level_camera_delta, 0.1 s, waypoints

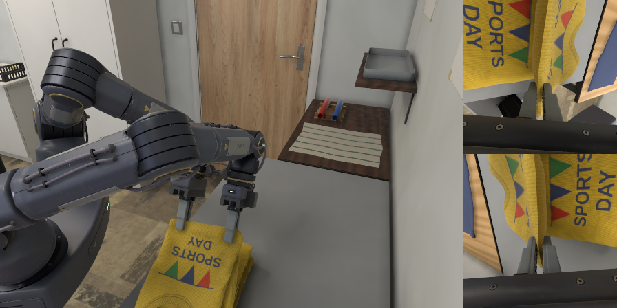R -6 535 569, -19 83 -53, 28 56 78, 7. L -124 535 611, -19 83 -53, -28 -56 -78, 7. Base. Camera 693, 0 48 88, 100 1 0

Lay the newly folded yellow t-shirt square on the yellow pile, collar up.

R504511511502500500499 L504511512501500500499 B500500500
